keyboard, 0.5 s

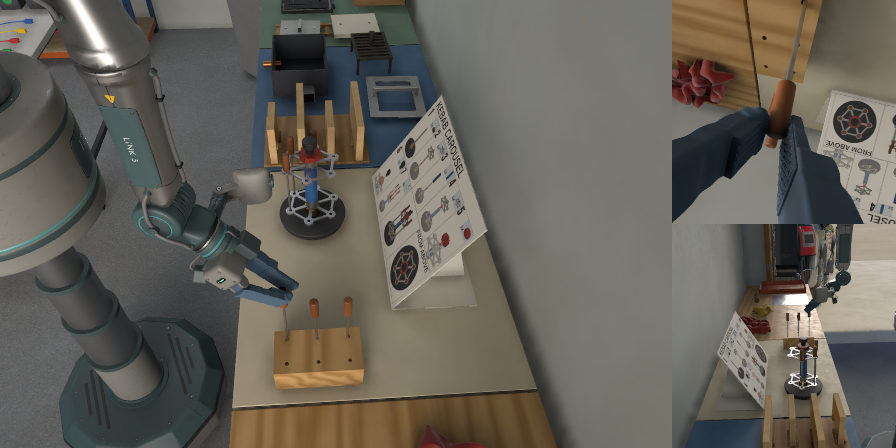R -80 715 475, 69 72 -9, 10 3 99, 14. Base. Camera 944, 0 75 66, 100 -1 0

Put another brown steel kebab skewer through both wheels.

> d7 r78 w38 q2 x14
